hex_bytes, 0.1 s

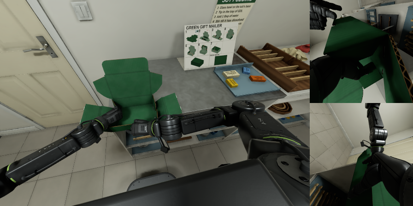R -81 487 216, -23 88 41, -97 -21 -9, 60, tips 13 -11 103, 13 88 104, 5 36 62, -8 34 56, -18 33 50. L -201 484 333, -20 39 90, -98 -1 -21, 0, tips 18 -33 104, 14 -42 104, 5 -38 53, -9 -36 47, -19 -35 43. Base. Head -12 52. Camera 534, 0 79 62, 100 0 0

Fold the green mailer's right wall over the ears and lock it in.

7D781081580C7D181040080080080080080080080080080080080080080080080080380280381B87180BFFF800800800800800800800800800800800800800800800800800800800800
